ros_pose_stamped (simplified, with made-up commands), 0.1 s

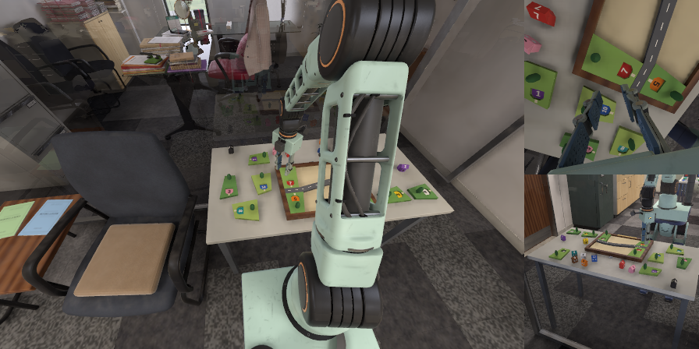R 498 -27 832, 0 0 -100, -78 -63 0, 38. Base. Camera -4 126 1412, 63 -8 -77, -12 -99 0
pose: {position: {x: 0.4975, y: -0.0266, z: 0.8315}, orientation: {x: 0.901, y: -0.433, z: 0.000, w: 0.000}}
gripper: {position: 0.0377}
base: {forward: 0.0000, left: 0.0000, turn_left: 0.000}

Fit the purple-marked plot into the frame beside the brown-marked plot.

pose: {position: {x: 0.5550, y: -0.0099, z: 0.8291}, orientation: {x: 0.950, y: -0.313, z: 0.003, w: -0.005}}
base: {forward: -0.0001, left: -0.0001, turn_left: 0.000}
